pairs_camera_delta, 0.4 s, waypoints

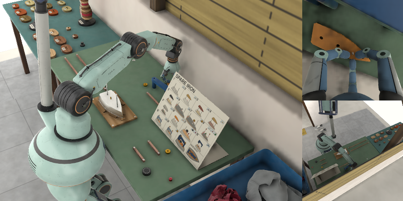R 119 -105 2074, 0 78 63, -52 -54 66, 15, tips 0 -16 133, 13 8 133, -13 8 132. Base. Camera 1246, 0 -78 -63

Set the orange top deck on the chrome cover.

position x=+0 y=+11 z=+10 rotation rx=+0.1 ry=+0.1 rz=-0.1 grip=-1 thumb thumb_x=+0 thumb_y=+0 thumb_z=+0 index index_x=+0 index_y=+0 index_z=+0 middle middle_x=+0 middle_y=+0 middle_z=+0 | base forward=+0 left=+0 turn_left=+0.0
